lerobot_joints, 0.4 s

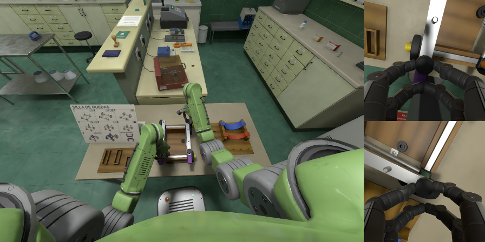R joints -9 21 14 81 111 158 98, 553 -125 145, 0 0 -100, 93 38 0, 19, tips 16 -18 146, 18 18 146, -18 5 141, -18 -4 141. L joints -26 -52 83 78 128 138 -113, 339 73 147, 0 0 -100, 7 -100 0, 19, tips 19 18 146, 18 -18 146, -18 -5 141, -18 5 141. Torso joints 810. Base. Head -8 56. Camera 105 -9 817, 55 -8 -83, -14 -99 0
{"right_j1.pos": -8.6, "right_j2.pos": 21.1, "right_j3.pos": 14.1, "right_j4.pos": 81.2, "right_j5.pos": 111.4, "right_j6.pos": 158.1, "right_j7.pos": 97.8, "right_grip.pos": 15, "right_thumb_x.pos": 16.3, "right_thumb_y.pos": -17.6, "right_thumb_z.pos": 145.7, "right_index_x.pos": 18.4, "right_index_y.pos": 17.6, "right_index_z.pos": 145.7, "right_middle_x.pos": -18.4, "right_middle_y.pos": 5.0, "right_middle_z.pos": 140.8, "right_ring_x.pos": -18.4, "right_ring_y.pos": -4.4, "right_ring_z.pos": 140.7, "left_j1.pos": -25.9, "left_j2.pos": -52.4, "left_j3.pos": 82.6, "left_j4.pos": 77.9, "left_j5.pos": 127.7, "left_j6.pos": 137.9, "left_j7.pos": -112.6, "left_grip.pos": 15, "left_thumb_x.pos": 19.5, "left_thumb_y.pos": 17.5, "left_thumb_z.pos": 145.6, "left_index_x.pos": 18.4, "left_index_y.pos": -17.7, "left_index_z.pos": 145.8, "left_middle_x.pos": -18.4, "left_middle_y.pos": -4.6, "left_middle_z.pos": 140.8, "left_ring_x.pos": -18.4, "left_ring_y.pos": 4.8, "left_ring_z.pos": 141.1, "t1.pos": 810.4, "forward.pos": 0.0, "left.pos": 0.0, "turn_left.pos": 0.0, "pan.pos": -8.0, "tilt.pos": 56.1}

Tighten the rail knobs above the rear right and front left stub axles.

{"right_j1.pos": -8.5, "right_j2.pos": 20.9, "right_j3.pos": 12.7, "right_j4.pos": 83.8, "right_j5.pos": 109.5, "right_j6.pos": 160.2, "right_j7.pos": 109.6, "right_grip.pos": 3, "right_thumb_x.pos": 19.3, "right_thumb_y.pos": 16.3, "right_thumb_z.pos": 126.7, "right_index_x.pos": 18.4, "right_index_y.pos": -29.0, "right_index_z.pos": 114.7, "right_middle_x.pos": -18.4, "right_middle_y.pos": -25.0, "right_middle_z.pos": 120.1, "right_ring_x.pos": -18.4, "right_ring_y.pos": 25.4, "right_ring_z.pos": 120.0, "left_j1.pos": -26.0, "left_j2.pos": -52.9, "left_j3.pos": 82.7, "left_j4.pos": 78.4, "left_j5.pos": 127.7, "left_j6.pos": 137.8, "left_j7.pos": -112.9, "left_grip.pos": 4, "left_thumb_x.pos": 18.4, "left_thumb_y.pos": -16.4, "left_thumb_z.pos": 126.5, "left_index_x.pos": 20.4, "left_index_y.pos": 28.2, "left_index_z.pos": 114.8, "left_middle_x.pos": -18.4, "left_middle_y.pos": 26.0, "left_middle_z.pos": 119.3, "left_ring_x.pos": -18.4, "left_ring_y.pos": -26.0, "left_ring_z.pos": 119.5, "t1.pos": 810.8, "forward.pos": 0.0, "left.pos": -0.1, "turn_left.pos": 0.0, "pan.pos": -7.9, "tilt.pos": 56.1}
